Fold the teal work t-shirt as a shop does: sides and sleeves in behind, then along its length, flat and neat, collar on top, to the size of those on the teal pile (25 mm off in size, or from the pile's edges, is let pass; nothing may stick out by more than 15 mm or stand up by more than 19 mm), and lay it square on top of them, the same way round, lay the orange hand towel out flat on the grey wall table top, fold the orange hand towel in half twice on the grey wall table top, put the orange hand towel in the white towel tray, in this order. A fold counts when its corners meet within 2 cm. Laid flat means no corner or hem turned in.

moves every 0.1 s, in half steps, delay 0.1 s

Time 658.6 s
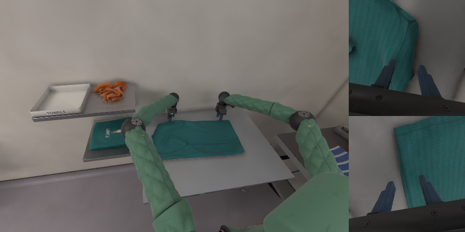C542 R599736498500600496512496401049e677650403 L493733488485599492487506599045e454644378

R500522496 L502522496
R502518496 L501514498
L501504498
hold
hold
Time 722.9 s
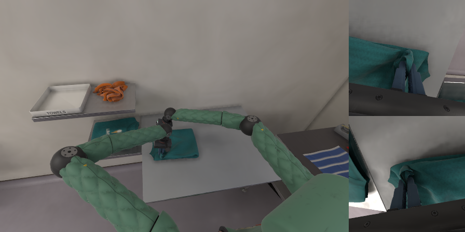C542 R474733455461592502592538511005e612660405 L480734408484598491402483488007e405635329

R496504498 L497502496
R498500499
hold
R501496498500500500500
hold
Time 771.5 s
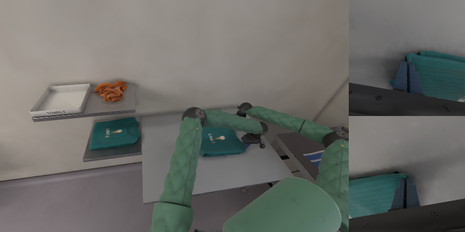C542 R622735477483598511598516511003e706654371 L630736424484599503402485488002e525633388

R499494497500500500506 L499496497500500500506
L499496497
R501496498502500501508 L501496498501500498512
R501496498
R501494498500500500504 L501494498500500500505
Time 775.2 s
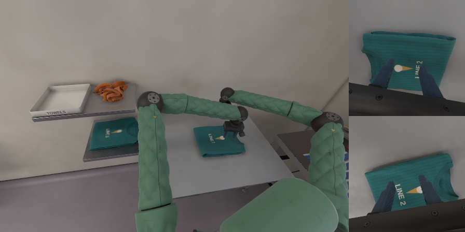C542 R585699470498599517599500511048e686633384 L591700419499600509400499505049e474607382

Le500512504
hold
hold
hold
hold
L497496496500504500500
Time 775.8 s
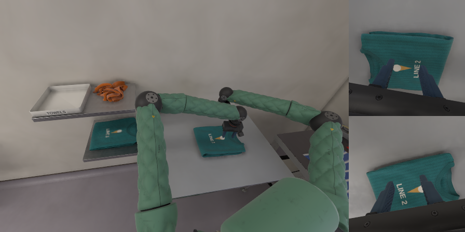C542 R584699470498599517599500512051e685633384 L590699419499600509400499505049e474607382

R497494496 L498494495502510501500
R497494496503500499500 L497494492505516504500
R497492496 L495494491506524505500
R498492495503500499500 L496494489506530505500
R496492494504500497500 L495492487506534505500
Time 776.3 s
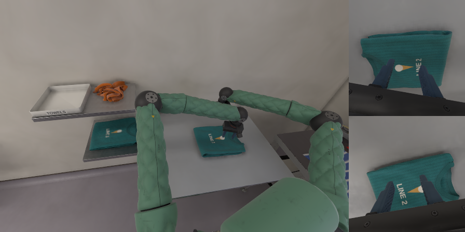C542 R584698470498598518599499512051e685633384 L590699417498599513403495522049e473606381

R496492494 L495492487508536506500e504500502
R495492496504500497500 L494492488510536507503
R496492494 L496492489509534509500
R495492491503500499500 L496492489507536508500
R496492494504500497500 L496492489508536506500
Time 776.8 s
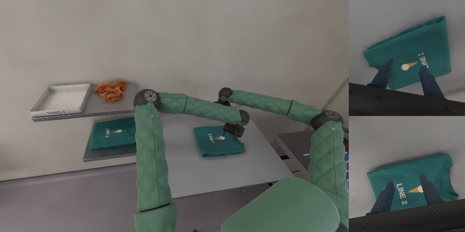C542 R583697469500598521599497512051e685631384 L589697415497598521416486552052e473603380

R496492494 L495492491508536506500e498502499
R494492493504500497500 L495492491507536508500
R497490492 L497492492507536508500
R497490492503500499500e491496505 L497492492508536506500
R497492492504500497503 L497492492508536506500
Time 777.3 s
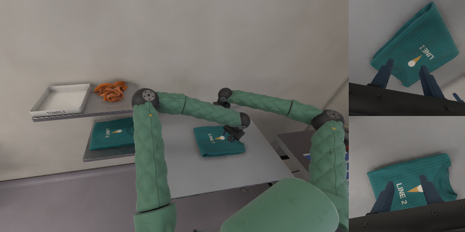C542 R583695468502597524599495511051e685630383 L589696413499596529438477575052e471601379

R495492491 L498492495510536507500
R497494492504500497500 L498494495510536507500
R499494493 L498494495507538508500e496504500
R497494492503500499500 L498494495507536508503
R497492492503498499500 L498492495508536506500
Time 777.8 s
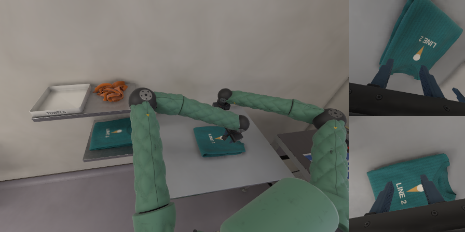C542 R582695466504596526599493511054e686628383 L589695412504593535468468589056e469600377

R497492492504498497500 L498492495508536506500
R496492489504500497500 L498492499509536509500
R496492489504500497500 L498494499510534511500e504500502
R499492493504500497500 L496494498510532516500
R499492493504500497503 L496492498511532519500
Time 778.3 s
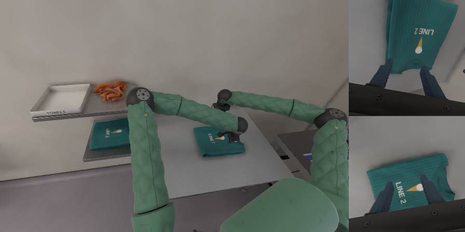C542 R582693465506596529599491512054e686627382 L588694412507591541501459591055e467598376

R498492490505498498500 L497494501511530519500
R496492489505498498500 L495494502511530519500
R498492490504500495500 L495494502511528519500
R498492490504500495500 L495492502513530519500e520486496
R496494489504498497500 L496492503512530521500
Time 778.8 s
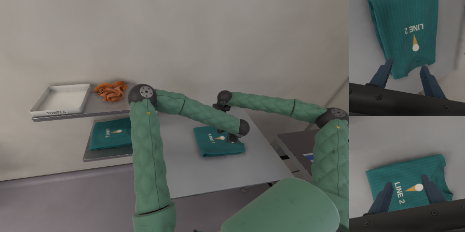C542 R582692463508594533598487512057e686625382 L588693413504587549533452582055e471593374

R499494488505498498500 L496492503512530521503
R499494488505500498500 L498494504511530519500
R499494488504500497500 L496494503511530519500
R496494489504498497500 L496494505511530519500
R496492489506498496500 L496492505513530519500
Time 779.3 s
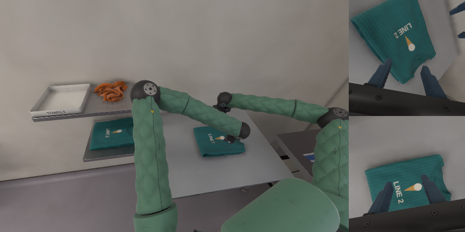C542 R582691461509593537598485513057e687625381 L587692415503582557562453564058e474588372

R497492488 L497492505512530521500e517488497
R500492487504500497503 L499492506510528520500e517488497
R500494487504498497500 L498494508511530519500e512492497
R498494486506498496500 L497494507511530519500
R497494488 L497494507513530519500
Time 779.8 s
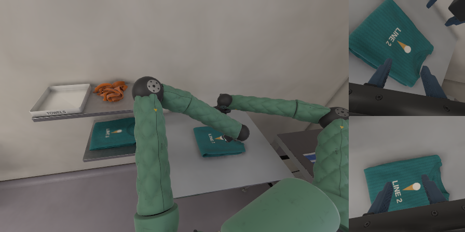C542 R582691458511591541597482513060e688623380 L587691418506577564584462538058e477583370

R497494488504500497500 L497494507511530519500
R499494488504500497500 L498494508510526516500
R499494488504498497500 L498494508509520513500
L498496504506516510500
R499496493503500499500 L499496502505512509500
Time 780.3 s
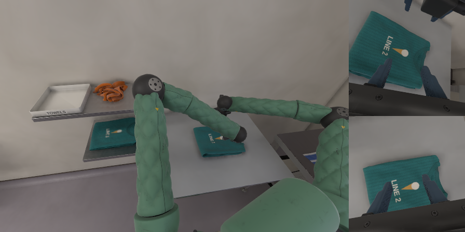C542 R582690456513589543597480514060e688623379 L587691420510572569595472516058e478580368

hold
R497496496
hold
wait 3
B500504500
B500515500
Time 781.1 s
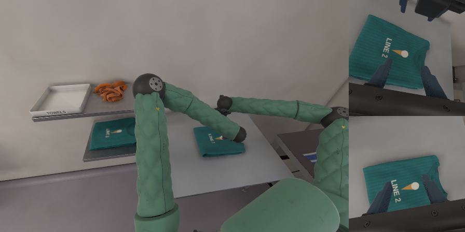C542 R582690455513589544597479513060e688622379 L587691420510571569596474513058e478579367

B500530500
B500544499
B501553498
B501557498
B500555500
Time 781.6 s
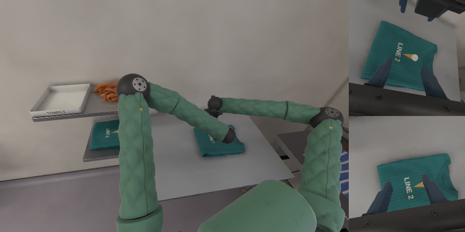C542 R561689453513589544597479513060e665622377 L567690418510571569595473513058e454579365

B500545501
B500533501
B500517501
hold
hold
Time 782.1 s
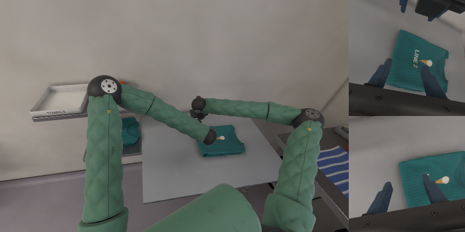C542 R545690452513589544597479513060e652623375 L550691417510571569595473513058e442579364

hold
hold
hold
hold
hold
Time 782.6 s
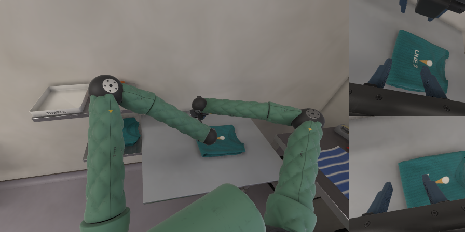C542 R545690452513589544597479513060e651622376 L550691417510571569596474513058e441579364

hold
hold
hold
R497498496 L496498498
R496508498e495520506 L496508498e501522507
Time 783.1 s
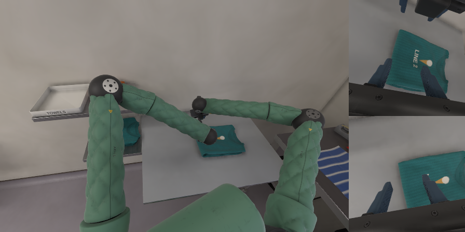C542 R545690452513589544597479513060e652622376 L550691417510571569596474513058e441579364

R496522498e495534506 L497522496e503538508
R499538497e495548506 L499538497e503552508
R499546497e495554506 L498548499e504558511
R499552497e495558506 L499552497e503562512
R499546497e495554506 L499546497e502558510
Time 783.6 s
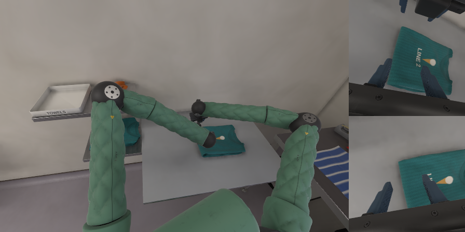C542 R545699452513589544597479513060e652633376 L550700417510571569596474513058e442590365

R497544496e495554506 L497544496e502558510
R497540496e495552506 L497540496e503554508
R497536496e495550506 L499538497e501552507
R499536497e495550506 L499538497e501554507
R498538499e495550506 L499538497e501554507
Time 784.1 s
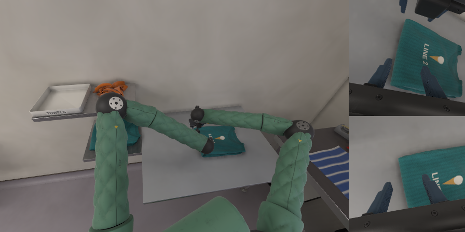C542 R545711451513589544597479513060e652644376 L550712416510571569596474513058e442601365

R498538499e495550506 L499538497e501552507
R499534497e496548505 L499534497e502550505
R499520497e496538505 L498520499e499538502
hold
hold
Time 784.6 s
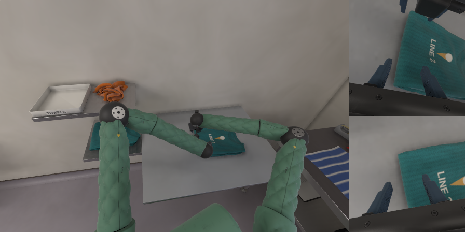C542 R545720452513589544597479513060e652653376 L550721417510571569596474513058e441609364

hold
L497500496
hold
R498500499 L498500499
R497506496 L499506497
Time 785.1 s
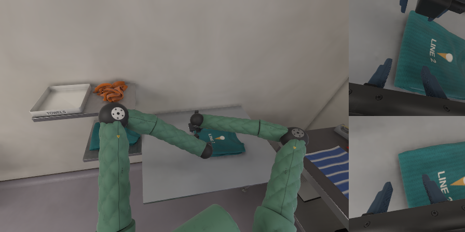C542 R545720452513589544597479513060e652653376 L550721417510571569596474513058e441609364

R497514496500500500497 L497514496499500502500
R496524498 L497522496
R498532499500502500500 L496530498500502504497
R496542498 L496538498500502504500
R496546498 L496542498500502504500
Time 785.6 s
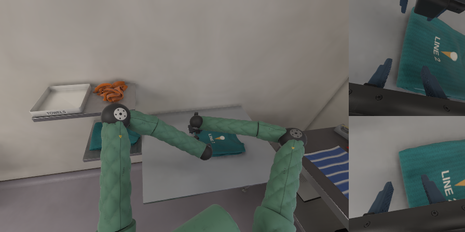C542 R545726452513589544597479512057e651656377 L550727416509572569596476513058e444613367

R496544498e490524513 L497538496
R496534498500502500497 L497532496501500503500
R497522496 L497520496501500503500
R497514496 L499514497
R499506497 L499506497499500502500
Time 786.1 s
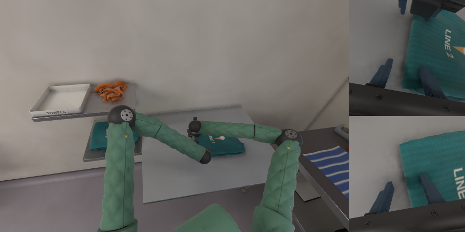C542 R544736452514589544597479511054e650660379 L549736416507572569597479512055e446618370

hold
hold
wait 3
R498500499 L498500499
R498504499 L498504499e504510506
R497506496 L499506497e506512507
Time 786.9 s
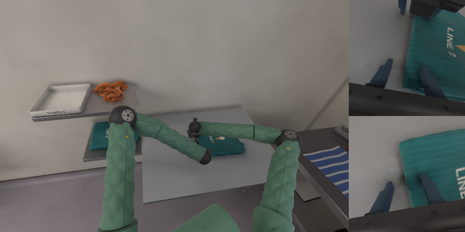C542 R544737452514589544597479511054e650661379 L549737416507572569597479512055e447618370

R499504497 L499504497e506512507
hold
R498498499500500500495 L499498497500500500493
R499498497501500498500 L501498498501500498500
R504498497502500496489 L503498499500500496488
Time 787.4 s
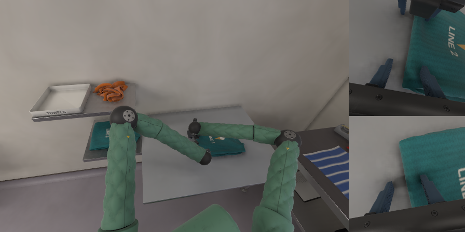C542 R544739452514589544597479511054e650661379 L550738416507572569597479512055e448618370

R505496498501500494500 L503498499501500494500
R504496500501500494494 L505496498502500492493
R504496500502500492500 L505496498502500492500
R507496499502500492494 L505496498502502492494
R505496498501500489500 L507498499502502490500
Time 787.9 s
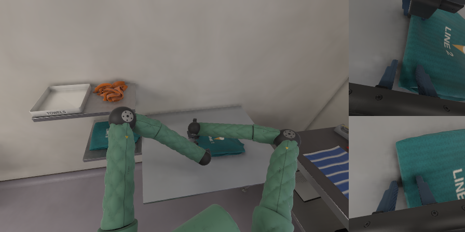C542 R546739452519587545596474511031e648660380 L551738417511571569596473512031e445621372

R505496498501500489494 L507498499501500489494
R505496498502500487500 L504498500502500487500
R507496499503500484493 L504496500502500486494
R505498498502500481500e468490516 L505496498502500486500
R504496500502500481494 L505496498502500487493
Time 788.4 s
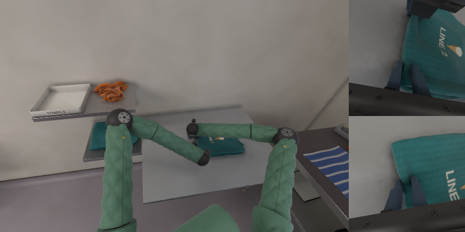C542 R548738452529584546592462511019e644657382 L553738417519569570592463511019e440626374

R504494500 L505496498
R507494499500500496496 L505496498501500498496
R507494499 L508494497
R505494498 L505494498
hold
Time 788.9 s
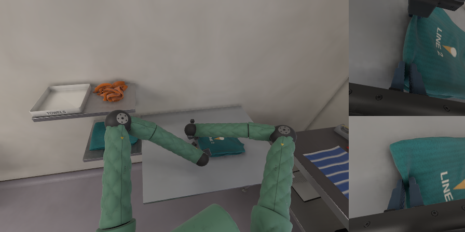C542 R550738452535582546589456511011e643655382 L555737417522567571591459511010e440627374

R498496499500500500497
R496496498500500500495 L498498499500500500495
R499496497500500500495 L499498497500500500495
R499498497 L499498497
hold
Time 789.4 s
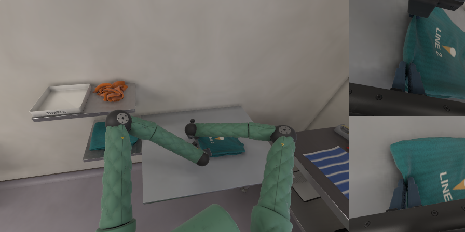C542 R550738452534582546589456511007e643655382 L555737417522567571591459511007e440627374

hold
R498496499
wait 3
R496492498501500503500 L498494499
R496486498502500505500 L496490498
R494478499502500510500 L492484498501502503500
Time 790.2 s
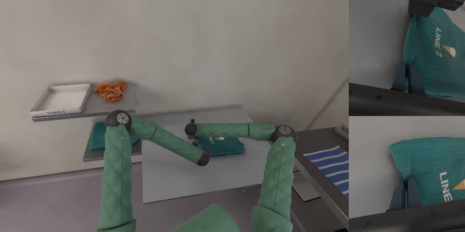C542 R550737452533582546590457511007e644655381 L555737417522567571591459511007e439627374

R488474501503500512500 L487480500
R483472503503502517500 L478478505502502505500
R477474507504502520500 L471480506502502505500e485484489
R478480509506504520500 L470484508502504505500
R477486511508506521500 L471486510505506504500
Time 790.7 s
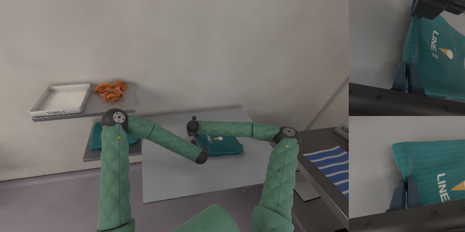C542 R546731454522585548595470509007e647657379 L550732418521567571592462509007e435621370

R475490515508508521500e497516505 L466490515505508504500
R474490518508508519500 L463492518505508504500
R471490519509506518500 L463492518503506504500
R474492518508506517500 L463492518503506504500
R474494518508504517500 L463492518503506504500
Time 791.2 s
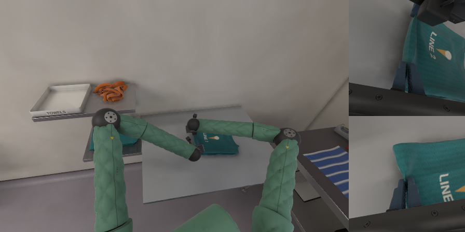C542 R540729459511584553599487501007e647659380 L542731423522566572594466502007e427620368

R475494519506504516500 L465494519503506504500
R476494518505504513500 L468494516504504502500
R481494513505504509500 L474496512504502502500
R485496508506502507500 L479496508502502501500
R490496506504502506500 L487496505
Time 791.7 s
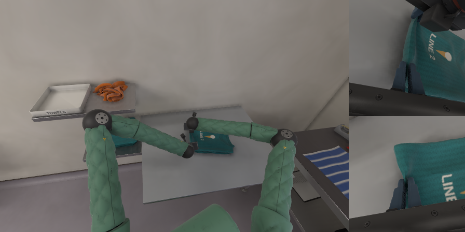C542 R534729464504583556600498497007e646662382 L534730428523564573595468498007e420620366

R495496502 L492496503
hold
hold
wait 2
R493496501 L493496501502502501500
R488496506502502501500 L485496504
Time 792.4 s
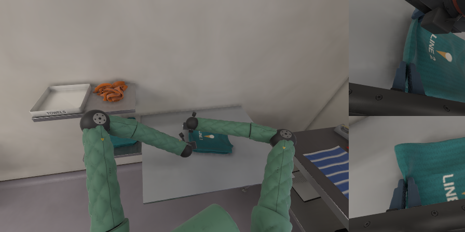C542 R534729464502582557600500496007e646663382 L532730429524564573595468497007e419620365

R482498509504504502500 L476498509501502498500
R478498514503504504500e473506516 L469498514
R472498518505504504500 L463498518501504498500e469514496
R466496520506504505500 L457496520502506496500e464514492
R464496520506506505500 L454498522502506496500e455520492
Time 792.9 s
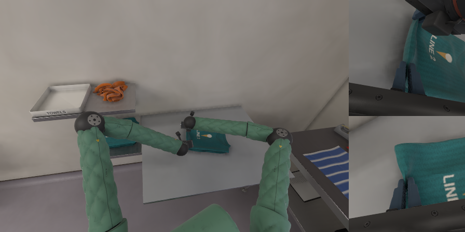C542 R528729468502581559600503493007e640663385 L525730433526564573594468494007e410621362

R464498520506506505500 L454498522502504496500e452528493
R461498521506506505500 L452498522502504496500e441542494
R462498520506506505500 L453498520504506497500e432554494
R457494520506506505500 L452496522504506497500e437552492
R459496521506506505500 L453496520502506496500
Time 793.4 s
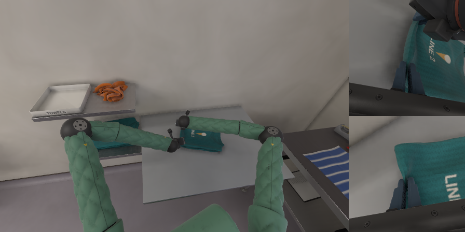C542 R519729474501578563599508488007e631664390 L513730439531561572593465489007e394630359

R457496520506506505500 L454496518502506496500
R458496518508506506500 L455496516502506496500
R455496516508506506500 L453496515502504496500
R452496517506504505500 L451496514
R450494516505498504500e448512517 L451496514502498496500e462532487
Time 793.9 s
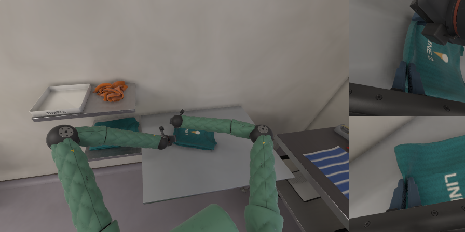C542 R507729480501574567598513483007e620667394 L501730445536560572591462485007e383633353

R450492516505496504500e450510516 L451494514502496496500e457546488
R451492514505494504500e451514514 L452496513499494497500e463538489
R447492513505494504500 L452494513499494497500e475520488
R450494512503494504500 L457492511501494498500e481512489
R448492511503494504500 L459490512501494498500e474526490
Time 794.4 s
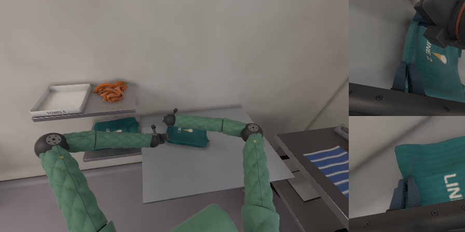C542 R493728484496572570598517488007e609667397 L488730449535559573591460489007e373639347

R450492512505494504500 L458490509501494498500e468540489
R449492509505494504500 L459492507499494497500e474532490
R457492506503496504500 L467494504499494497500e484518492
R465490503503496504500 L474490503501496498500e492506494
R477492502 L482492500501496498500e496506498
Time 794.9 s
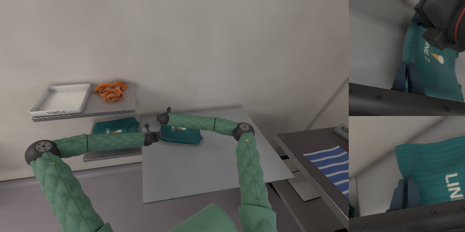C542 R480727487491570571598520492006e600668399 L477728451532558575590458494007e365644342

R482494500504498502500 L489492499e499506502
R489494499502498501500 L495496497e505510509
hold
R502496501 L501498498
hold
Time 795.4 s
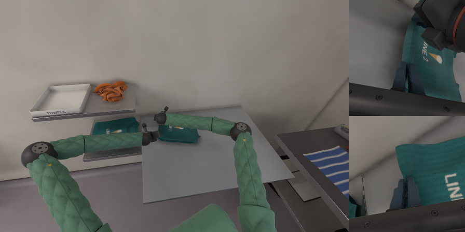C542 R476727488490569571598520494006e598668399 L474727452532558575590457495007e364644341

hold
hold
R504496497 L504496497
R505496498 L506496496
hold
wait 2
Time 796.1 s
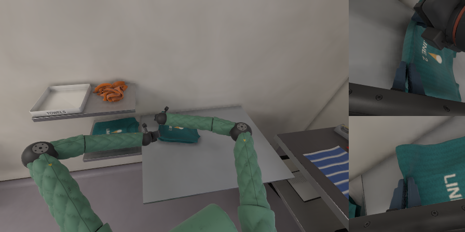C542 R477727488490569571598520494006e598669399 L475727452532558575590457495007e364644341

R495496497 L497496496500498500500
R487496498502498501500 L491496496
R478494496502494501500 L485494495500496500500
R471492495500494500500 L480492495500494500500
R464492492500492500500 L477492493500492500500
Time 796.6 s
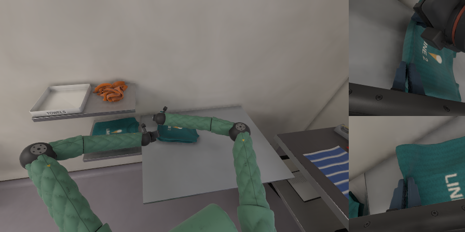C542 R473726487488569571598520497006e595669400 L472727451529558576590457498007e363644339

R457492493500490500500 L470492493500490500500
R455492492502490501500 L469494492500490500500
R453492491501490503500 L469492492501490498500e481524489
R451492490499490502500e454510503 L467492491501490498500e475542488
R452492493500488500500e454508503 L467494491500490500500e476536489
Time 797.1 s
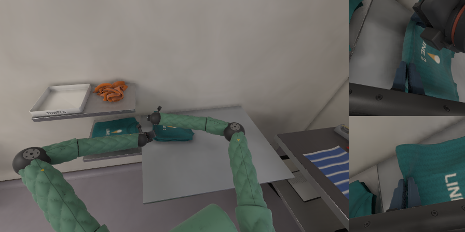C542 R460725485481570569598521506006e587669400 L463726450523557579590456506007e357648334

R452490493502488501500 L464494492500488500500
R456494490502488501500 L467492491500488500500
R457494493500490500500 L467494491500490500500
R455492492500492500500 L465494490500492500500
R452494489501492503500 L463496489498492499500
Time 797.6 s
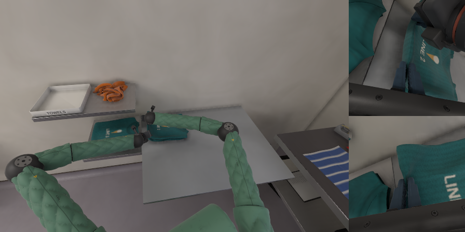C542 R447724484475570567597520515006e579670401 L453725448516557581589456514007e351651329

R454494489501494503500 L463494489500494500500
R454494489502494501500e447512499 L465494490500494500500
R456494490500494500500e448508498 L465494490500494500500
R462494491500494500500 L469494492500494500500
R469494490 L473494492
